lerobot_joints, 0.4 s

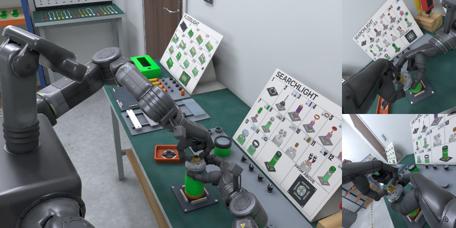R joints 64 53 -61 107 -50 33 -161, 465 -44 912, -41 88 -25, 91 42 0, 50, tips 16 15 124, 25 82 125, 7 80 125, -10 43 56, -22 41 51. L joints 113 17 -87 112 67 -88 85, 464 -34 937, 0 0 -100, -99 17 0, 11, tips 17 -29 106, 18 -65 108, 6 -44 74, -10 -40 65, -22 -40 58. Torso joints 177. Base. Camera 33 -610 1533, 44 72 -53, 85 -52 0
{"right_j1.pos": 63.8, "right_j2.pos": 53.0, "right_j3.pos": -61.5, "right_j4.pos": 107.4, "right_j5.pos": -50.5, "right_j6.pos": 33.0, "right_j7.pos": -160.5, "right_grip.pos": 53, "right_thumb_x.pos": 15.7, "right_thumb_y.pos": 15.3, "right_thumb_z.pos": 124.0, "right_index_x.pos": 24.8, "right_index_y.pos": 81.5, "right_index_z.pos": 125.5, "right_middle_x.pos": 6.9, "right_middle_y.pos": 80.0, "right_middle_z.pos": 125.5, "right_ring_x.pos": -9.9, "right_ring_y.pos": 43.3, "right_ring_z.pos": 55.7, "right_little_x.pos": -21.6, "right_little_y.pos": 41.5, "right_little_z.pos": 51.0, "left_j1.pos": 112.5, "left_j2.pos": 17.5, "left_j3.pos": -87.1, "left_j4.pos": 111.7, "left_j5.pos": 66.9, "left_j6.pos": -88.2, "left_j7.pos": 85.3, "left_grip.pos": 11, "left_thumb_x.pos": 17.0, "left_thumb_y.pos": -28.6, "left_thumb_z.pos": 106.4, "left_index_x.pos": 17.6, "left_index_y.pos": -64.8, "left_index_z.pos": 107.7, "left_middle_x.pos": 6.4, "left_middle_y.pos": -43.7, "left_middle_z.pos": 73.6, "left_ring_x.pos": -10.2, "left_ring_y.pos": -40.2, "left_ring_z.pos": 65.5, "left_little_x.pos": -21.9, "left_little_y.pos": -39.7, "left_little_z.pos": 58.3, "t1.pos": 177.2, "forward.pos": 0.0, "left.pos": 0.0, "turn_left.pos": 0.0}

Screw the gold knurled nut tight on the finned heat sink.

{"right_j1.pos": 62.9, "right_j2.pos": 52.8, "right_j3.pos": -61.3, "right_j4.pos": 106.7, "right_j5.pos": -50.3, "right_j6.pos": 33.2, "right_j7.pos": -162.0, "right_grip.pos": 37, "right_thumb_x.pos": 13.5, "right_thumb_y.pos": 64.3, "right_thumb_z.pos": 104.0, "right_index_x.pos": 21.8, "right_index_y.pos": 53.8, "right_index_z.pos": 119.7, "right_middle_x.pos": 6.2, "right_middle_y.pos": 56.6, "right_middle_z.pos": 118.2, "right_ring_x.pos": -10.1, "right_ring_y.pos": 43.6, "right_ring_z.pos": 55.4, "right_little_x.pos": -21.1, "right_little_y.pos": 41.5, "right_little_z.pos": 51.1, "left_j1.pos": 123.4, "left_j2.pos": 0.9, "left_j3.pos": -98.9, "left_j4.pos": 95.6, "left_j5.pos": 85.8, "left_j6.pos": -104.9, "left_j7.pos": 130.8, "left_grip.pos": 4, "left_thumb_x.pos": 17.0, "left_thumb_y.pos": -33.6, "left_thumb_z.pos": 106.4, "left_index_x.pos": 17.6, "left_index_y.pos": -59.8, "left_index_z.pos": 107.7, "left_middle_x.pos": 6.4, "left_middle_y.pos": -43.7, "left_middle_z.pos": 73.8, "left_ring_x.pos": -10.3, "left_ring_y.pos": -40.2, "left_ring_z.pos": 65.4, "left_little_x.pos": -20.8, "left_little_y.pos": -39.2, "left_little_z.pos": 59.3, "t1.pos": 177.5, "forward.pos": -0.2, "left.pos": -0.1, "turn_left.pos": 0.0}
